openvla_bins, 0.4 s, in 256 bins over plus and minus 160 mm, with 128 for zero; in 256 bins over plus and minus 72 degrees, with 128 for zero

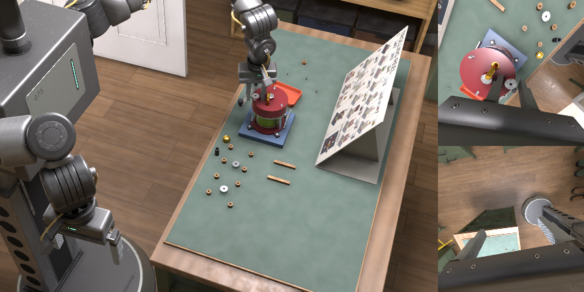R -247 194 1096, -2 66 76, -96 -22 17, 110. L 113 -155 1802, -1 65 76, -100 2 -4, 33. Base. Camera 1418, 2 -65 -76

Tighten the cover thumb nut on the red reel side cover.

128 128 128 128 128 128 255 128 128 128 129 100 95 29 128 128 128
